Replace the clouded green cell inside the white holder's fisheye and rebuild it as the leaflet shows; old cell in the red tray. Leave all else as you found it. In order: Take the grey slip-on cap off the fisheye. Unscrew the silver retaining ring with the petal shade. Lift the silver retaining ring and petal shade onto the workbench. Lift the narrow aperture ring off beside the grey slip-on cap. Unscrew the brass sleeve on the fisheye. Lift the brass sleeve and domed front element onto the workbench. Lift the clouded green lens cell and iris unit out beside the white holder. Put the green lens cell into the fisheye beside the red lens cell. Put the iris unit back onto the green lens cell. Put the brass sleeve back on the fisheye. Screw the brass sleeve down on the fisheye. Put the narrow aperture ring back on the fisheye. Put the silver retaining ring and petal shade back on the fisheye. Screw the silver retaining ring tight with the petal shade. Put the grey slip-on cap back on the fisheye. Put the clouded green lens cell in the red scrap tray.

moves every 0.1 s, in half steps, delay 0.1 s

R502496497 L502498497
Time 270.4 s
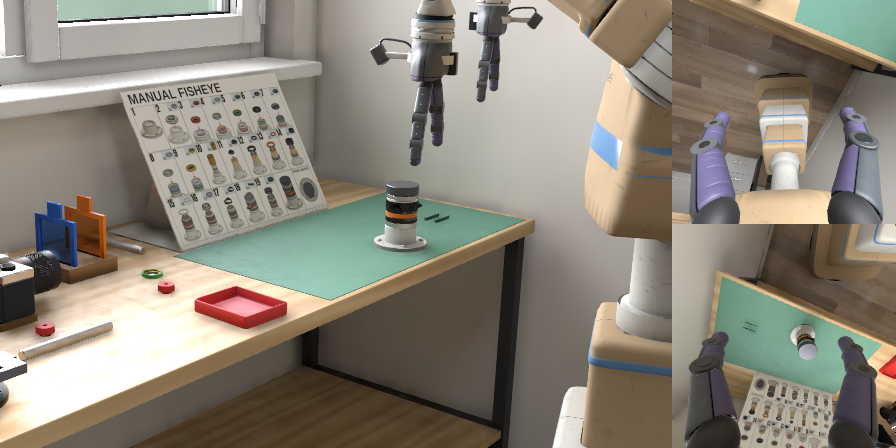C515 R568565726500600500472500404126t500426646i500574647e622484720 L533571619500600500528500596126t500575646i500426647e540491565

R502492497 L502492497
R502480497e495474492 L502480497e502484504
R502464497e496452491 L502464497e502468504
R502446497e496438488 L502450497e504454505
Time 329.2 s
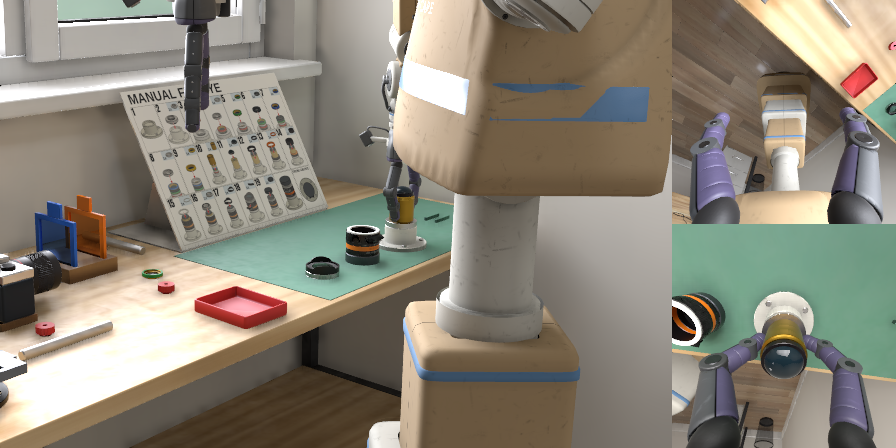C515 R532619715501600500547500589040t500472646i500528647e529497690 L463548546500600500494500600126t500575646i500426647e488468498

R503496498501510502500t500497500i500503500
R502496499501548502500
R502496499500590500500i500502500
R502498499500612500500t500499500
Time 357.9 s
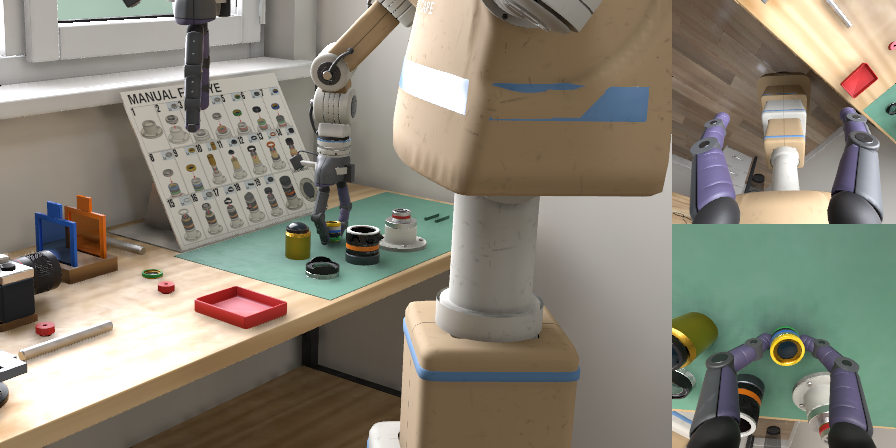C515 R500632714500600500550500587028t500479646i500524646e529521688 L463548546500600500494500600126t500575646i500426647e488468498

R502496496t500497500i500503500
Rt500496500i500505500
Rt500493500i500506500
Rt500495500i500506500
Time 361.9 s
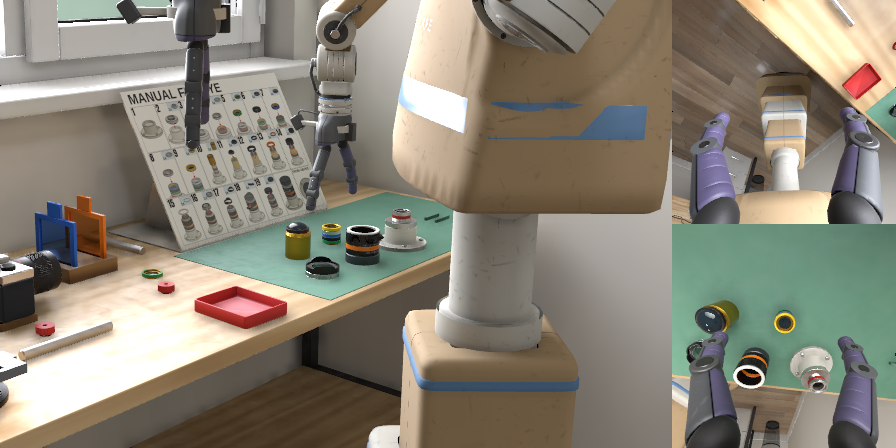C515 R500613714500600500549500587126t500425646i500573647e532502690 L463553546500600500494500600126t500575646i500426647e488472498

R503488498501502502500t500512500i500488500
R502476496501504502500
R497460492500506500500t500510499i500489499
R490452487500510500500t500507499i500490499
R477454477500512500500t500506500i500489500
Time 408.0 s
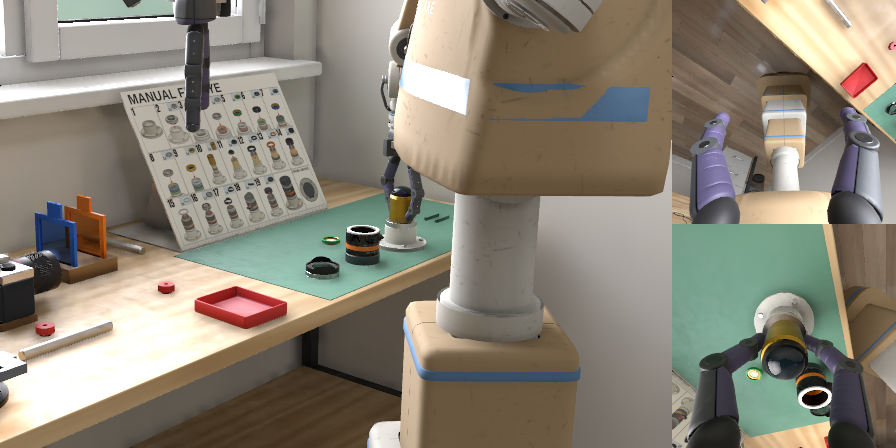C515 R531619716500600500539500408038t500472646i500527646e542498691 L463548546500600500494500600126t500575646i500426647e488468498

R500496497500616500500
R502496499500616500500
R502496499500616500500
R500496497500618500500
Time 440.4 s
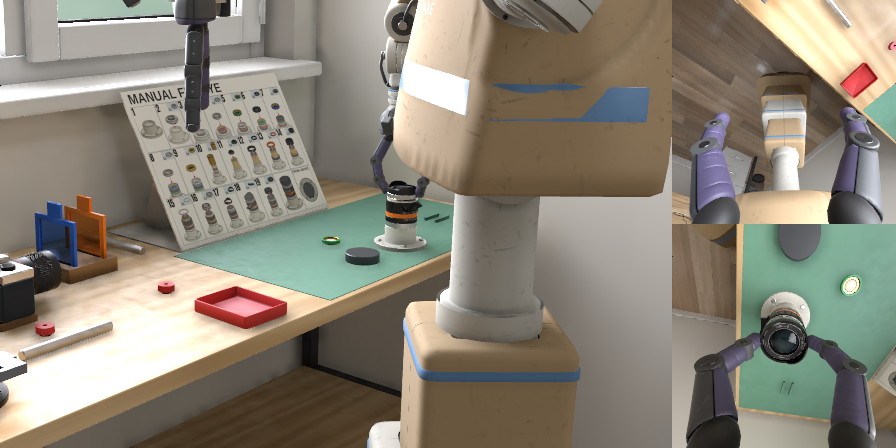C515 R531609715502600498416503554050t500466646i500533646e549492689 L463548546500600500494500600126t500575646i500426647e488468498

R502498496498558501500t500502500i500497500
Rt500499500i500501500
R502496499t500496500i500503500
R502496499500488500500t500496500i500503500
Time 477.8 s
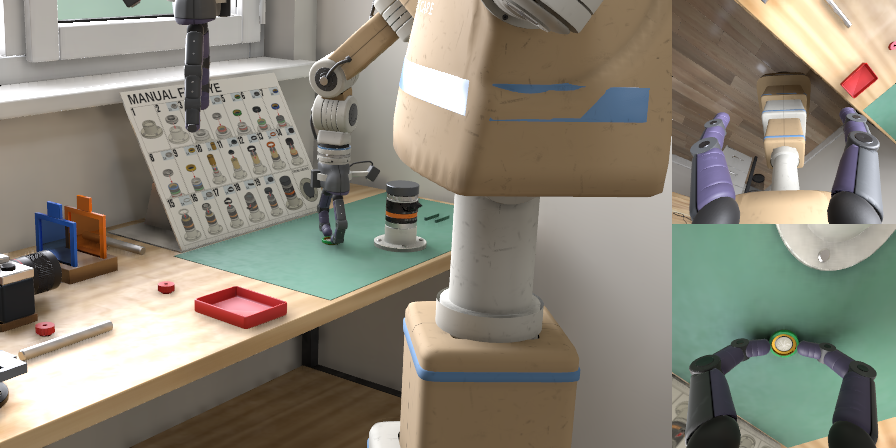C515 R500635714500600500530500405028t500477630i500522631e530526687 L463548546500600500494500600126t500575646i500426647e488468498

Rt500502499
Rt500504499i500495498
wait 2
R503492498502502499500
R503486498
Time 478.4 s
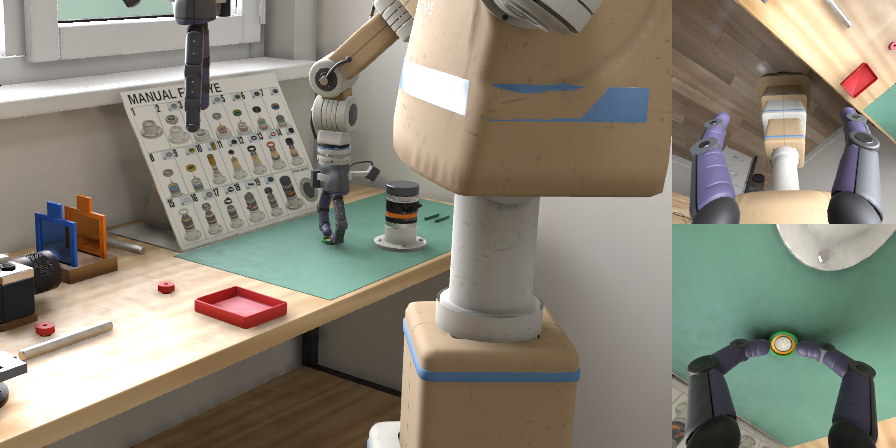C515 R500635714500600500530500405028t500477630i500521630e530526687 L463548546500600500494500600126t500575646i500426647e488468498

R503478498
R503470498
R505460496
R504454495
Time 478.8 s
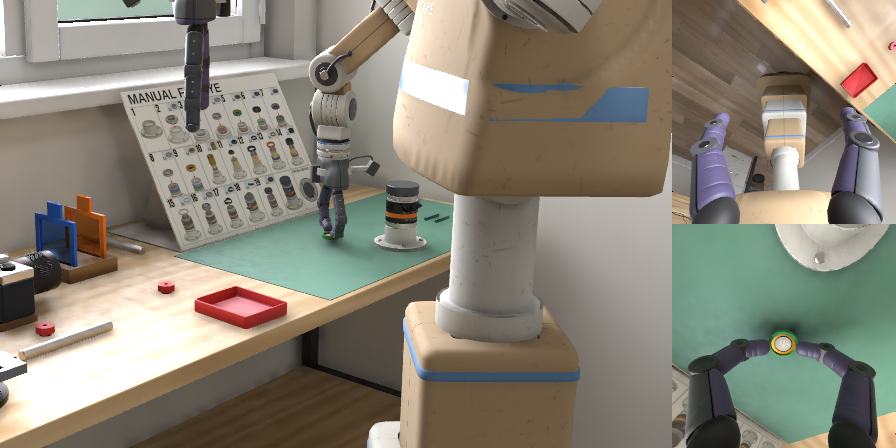C515 R500632714500600500529500404027t500477630i500521630e531523688 L463548546500600500494500600126t500575646i500426647e488468498

R501456489
R499464483
R496474472
R492484461
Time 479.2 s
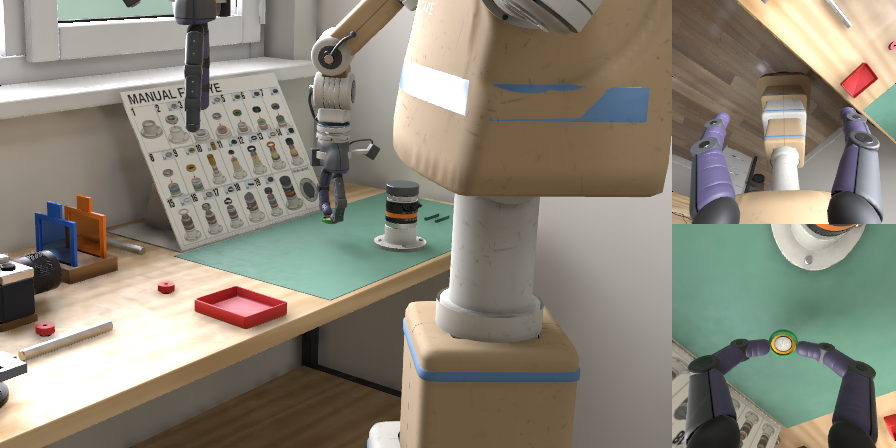C515 R500624713500600500529500404027t500477630i500521630e531513690 L463548546500600500494500600126t500575646i500426647e488468498

R490490447
R484494437498498501500
R481496429
R480496425
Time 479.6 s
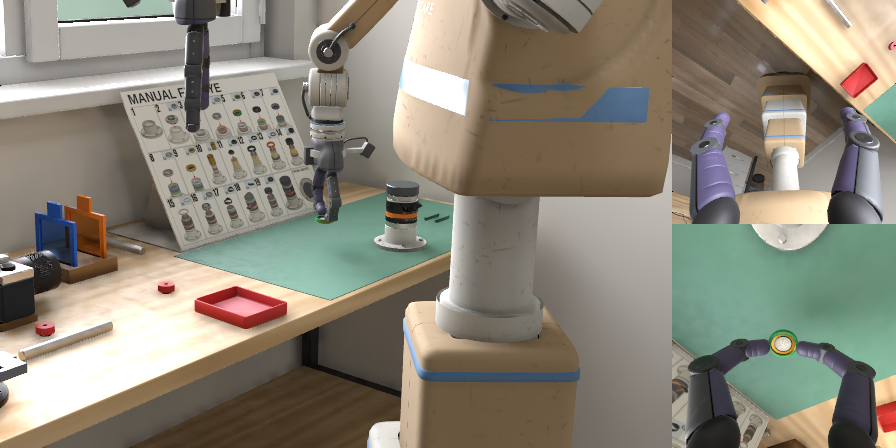C515 R497623703500600500530500405027t500477630i500521630e530509690 L463548546500600500494500600126t500575646i500426647e488468498

R480496425
R477496422
R480496425
R480496422
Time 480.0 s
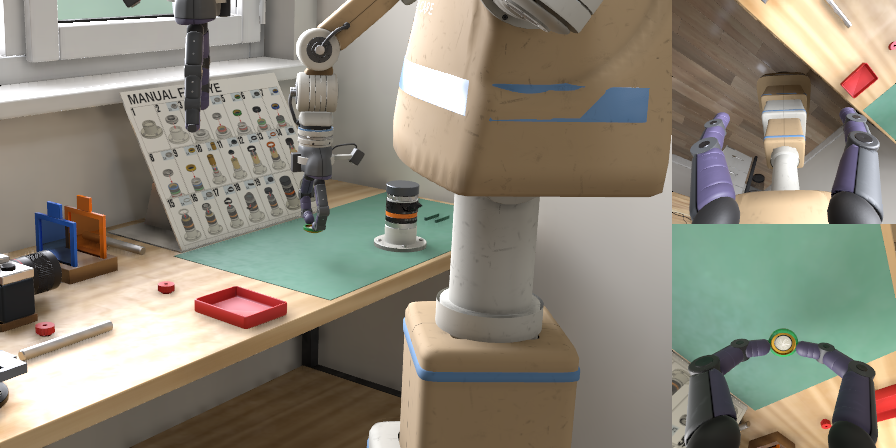C515 R492622688500600500530500405027t500477630i500520630e530512690 L463548546500600500494500600126t500575646i500426647e488468498

R480496425
R477496422
R478498423
R478498423
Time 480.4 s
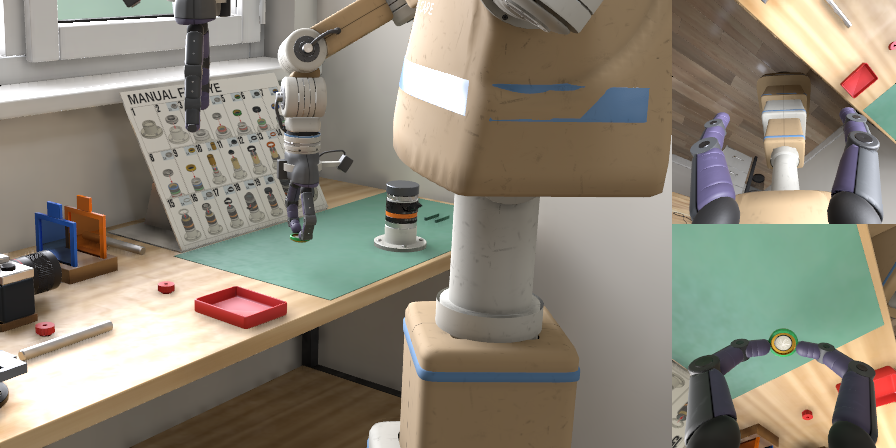C515 R487622672500600500530500405027t500477630i500520630e529522688 L463548546500600500494500600126t500575646i500426647e488468498

R478496423e465552474
R478496423e456542473
R478498423500498500500e450534471
R478498423e447530468
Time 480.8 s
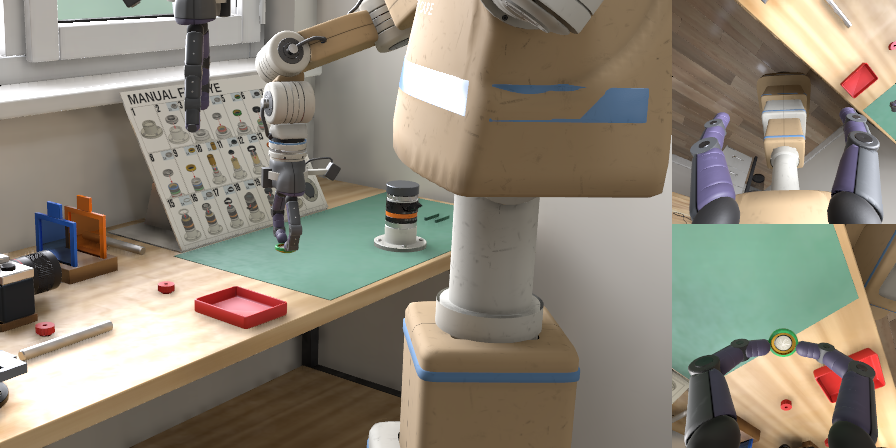C515 R482622657500600500530500405027t500477630i500520630e523532683 L463548546500600500494500600126t500575646i500426647e488468498

R478496423e442524464
R478496423e438520462
R477496422e435516459
R478498423e436512456
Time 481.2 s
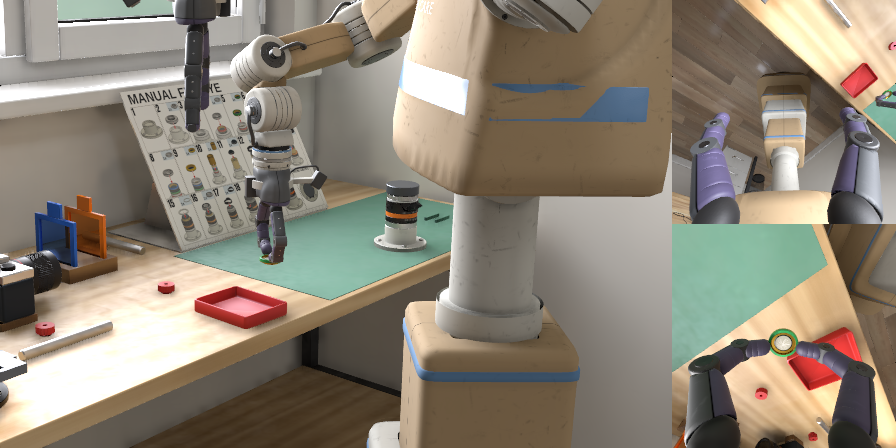C515 R477622641500600500531500405027t500477630i500520630e511537677 L463548546500600500494500600126t500575646i500426647e488468498

R482496431e441504457
R483498439e447498460
R488500451e457496467
R492504463e466496473
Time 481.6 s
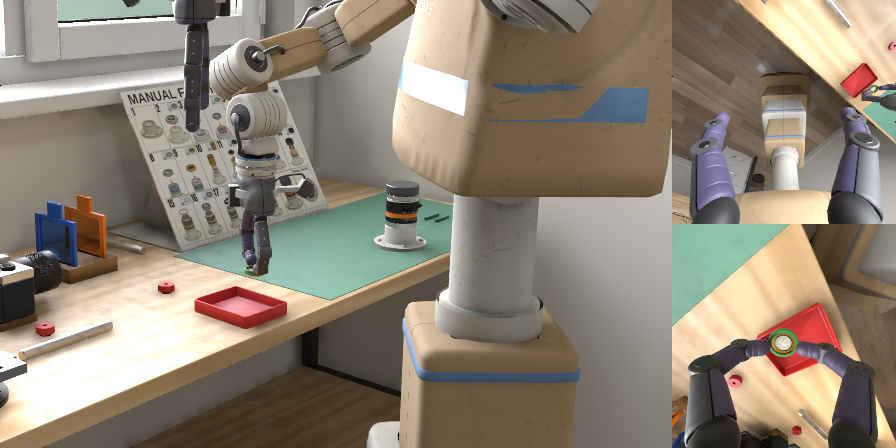C515 R472622627500600500531500405027t500477630i500520630e499538668 L463548546500600500494500600126t500575646i500426647e488468498

R495512474e477498480
R496518485500500500500e486502485
R499518493e493504491
R502512499e496500495
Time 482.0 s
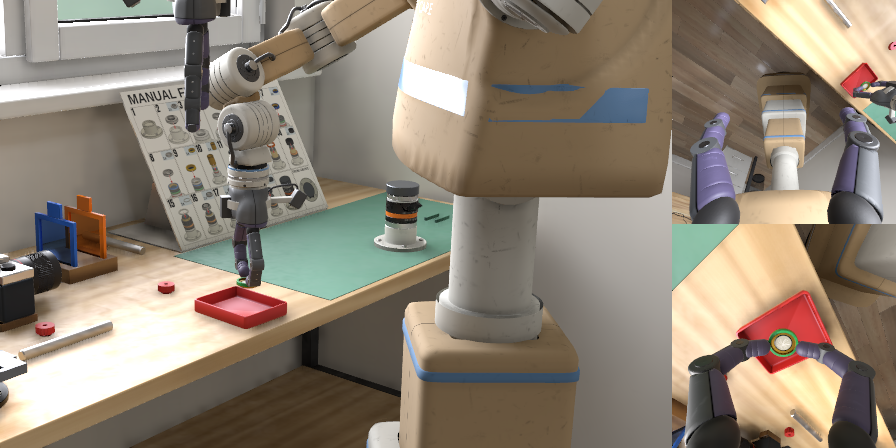C515 R470625621500600500531500405027t500477630i500520630e494538664 L463548546500600500494500600126t500575646i500426647e489468498

R503504498
hold
hold
hold
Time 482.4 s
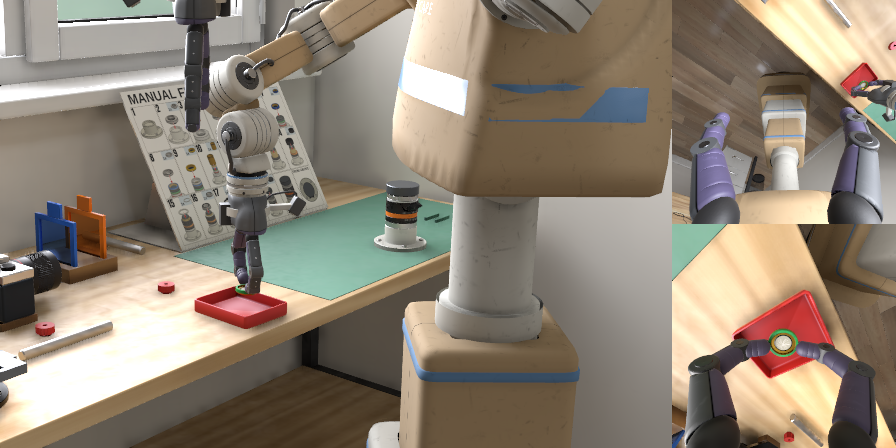C515 R470627621500600500531500405027t500477630i500520630e494538664 L463548546500600500494500600126t500575646i500426647e488468498

Rt500504498i500495500
hold
R502498499
Rt500504498i500494497
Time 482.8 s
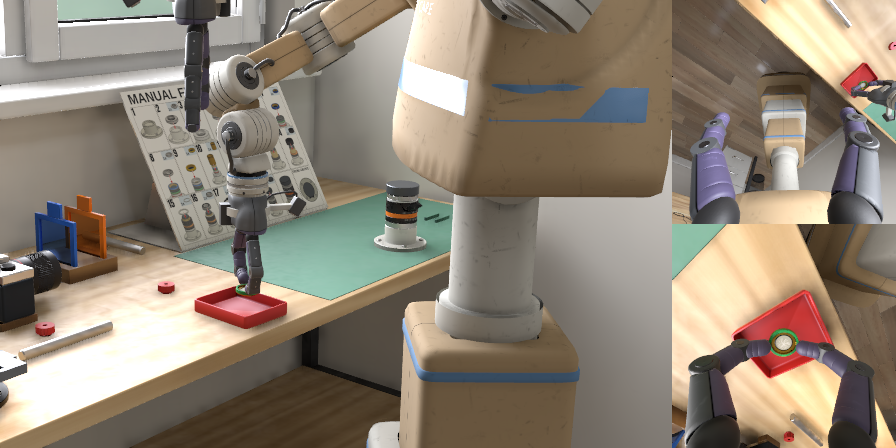C515 R470627621500600500531500405026t500478630i500521632e494538664 L463548546500600500494500600126t500575646i500426647e488468498

R502498499
hold
hold
R499500496500498500500
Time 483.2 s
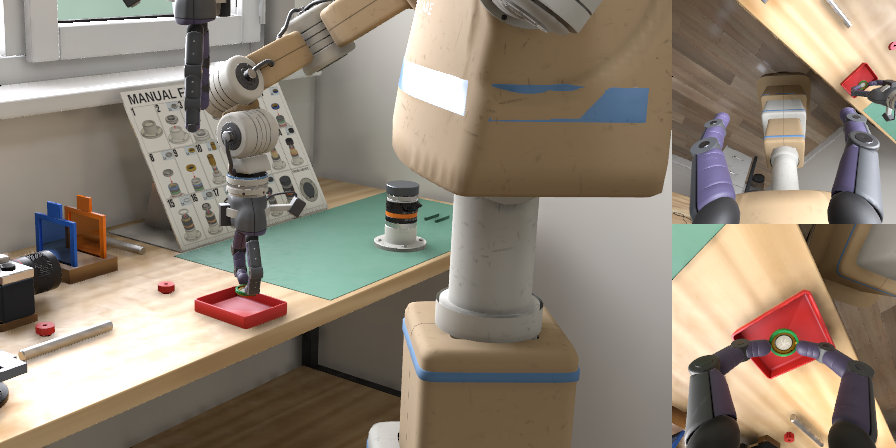C515 R470628621500600500531500405026t500478629i500521632e494538664 L463548546500600500494500600126t500575646i500426647e488468498

R495504494e489496493
R494508492500496500500e487496490
R494512495e489498489
R498516497501498502500
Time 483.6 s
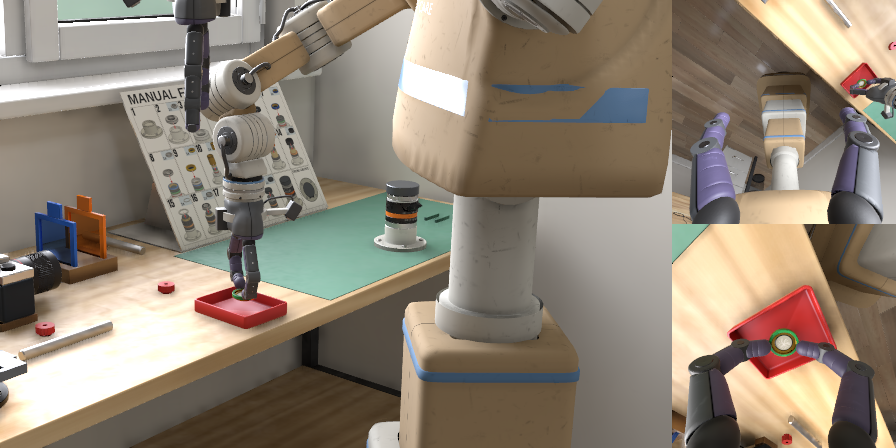C515 R469630620501600500533500406026t500478629i500521632e493538663 L463548546500600500494500600126t500575646i500426647e489468498

R500518497
R503514498
R502508499t500503499i500495498
R502502499t500501500i500498499
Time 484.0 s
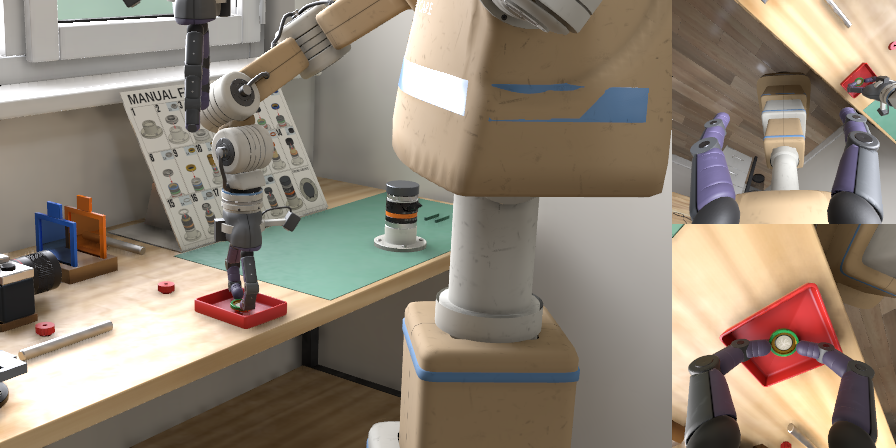C515 R468633620500600500534500406026t500478629i500521632e492539661 L463548546500600500494500600126t500575646i500426647e488468498

Rt500499500i500501500
Rt500497500i500504500
Rt500495500i500506500
Rt500497500
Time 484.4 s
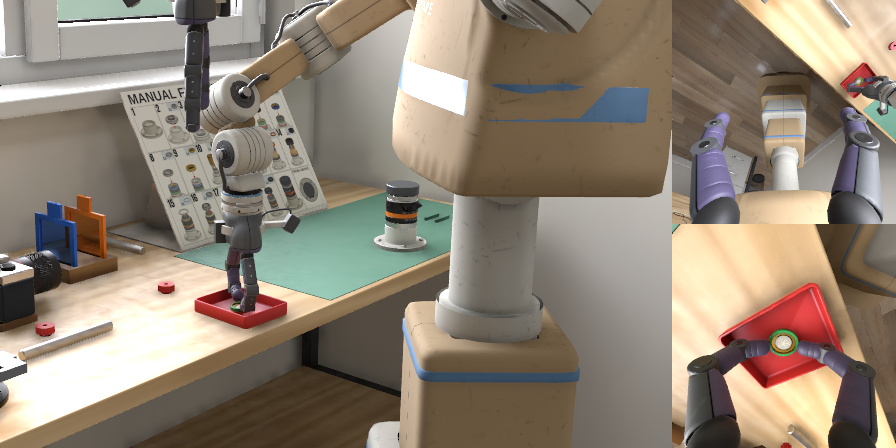C515 R468634620500600500534500406030t500476630i500523632e492540661 L463548546500600500494500600126t500575646i500426647e488468498

hold
Ri500501499
Ri500500499
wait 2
R502490499
R502480499
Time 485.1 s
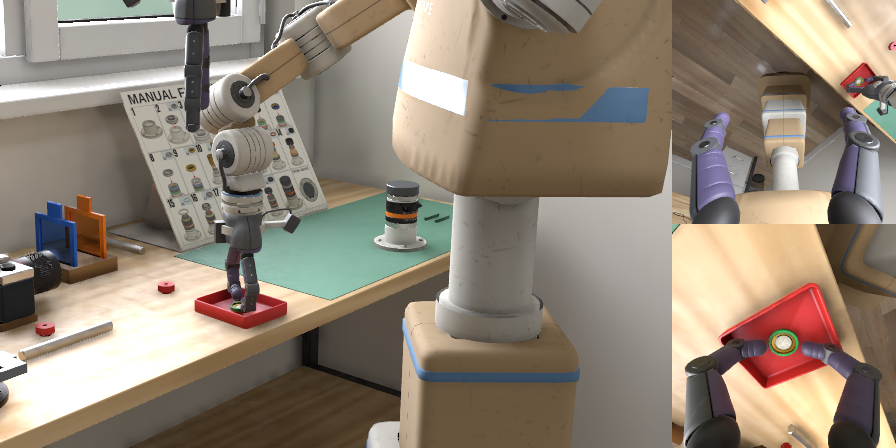C515 R468634620500600500534500406036t500474630i500526631e492540661 L463548546500600500494500600126t500575646i500426647e488468498

R502466499
R503454498e488472507
R505436496e479454509
R506424495t500494500i500506500e475442510
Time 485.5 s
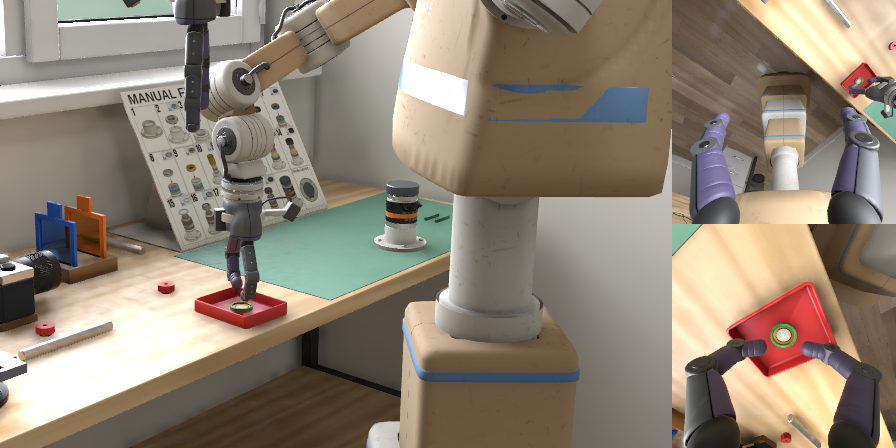C515 R469628620500600500534500406036t500474630i500526631e491536662 L463548546500600500494500600126t500575646i500426647e488468498

R516416488t500491507i500513513e474440505
R524418482500500497500t500487514e473436501
R525428480t500488513i500511511e475440497
R523444484e482454496
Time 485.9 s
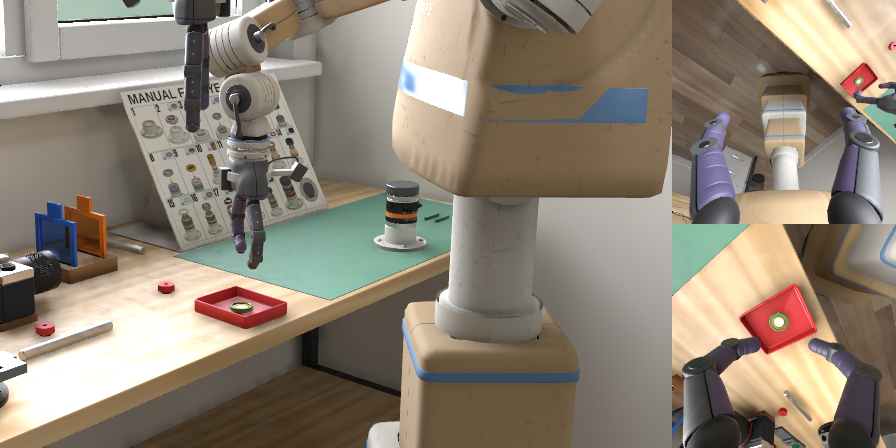C515 R471612618499600500534500406057t500464637i500538641e487524664 L463548546500600500494500600126t500575646i500426647e489468498

R519460488e486466495
R511474491e491480495
R506486495e495490496
Re498496497
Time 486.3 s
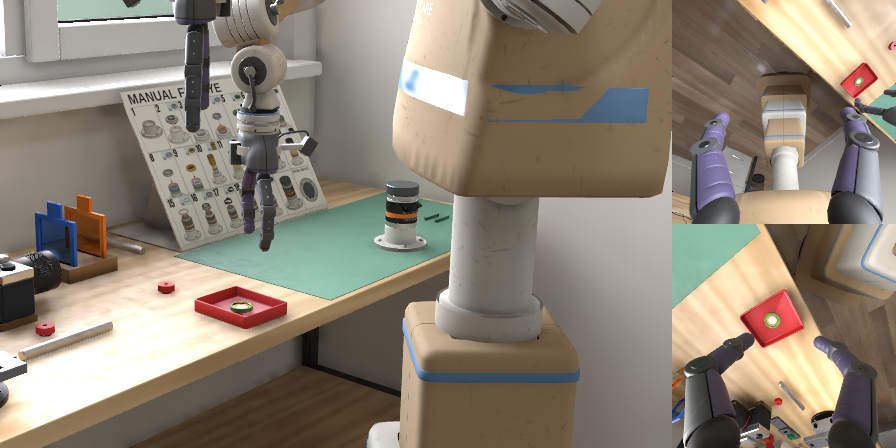C515 R474604616500600500534500406070t500457645i500543645e484517663 L463548546500600500494500600126t500575646i500426647e489468498

hold
hold
hold
hold
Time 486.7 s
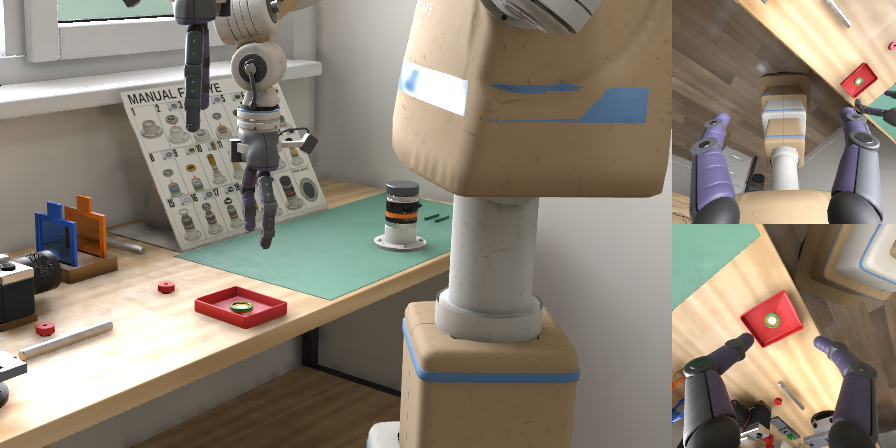C515 R474603616500600500534500406070t500457645i500543645e483516663 L463548546500600500494500600126t500575646i500426647e489468498

hold
hold
hold
hold
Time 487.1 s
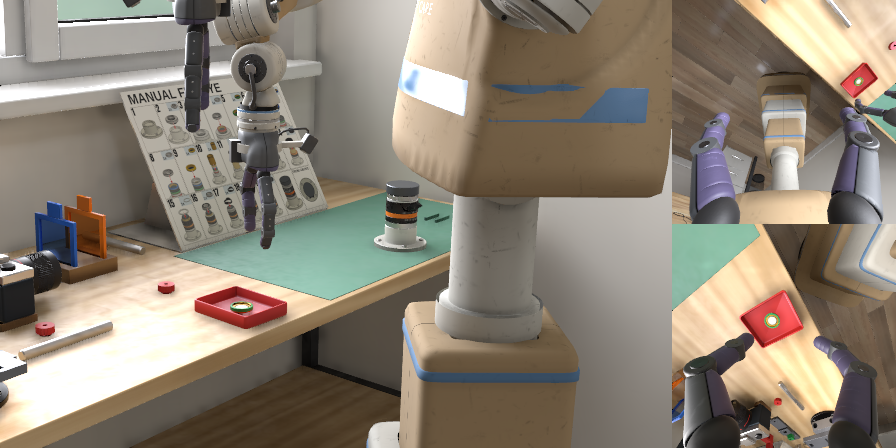C515 R474603616500600500534500406070t500457645i500543645e483516663 L463548546500600500494500600126t500575646i500426647e489468498

hold
hold
hold
hold
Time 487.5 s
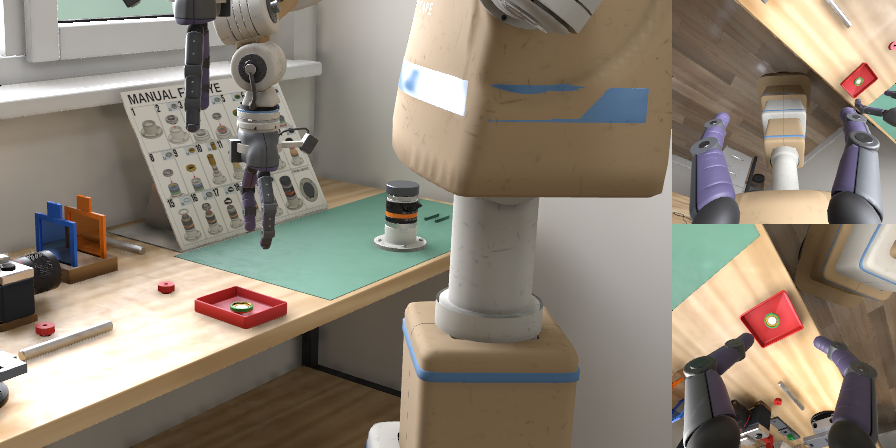C515 R474603616500600500534500406070t500457645i500543645e483516663 L463548546500600500494500600126t500575646i500426647e489468498

done
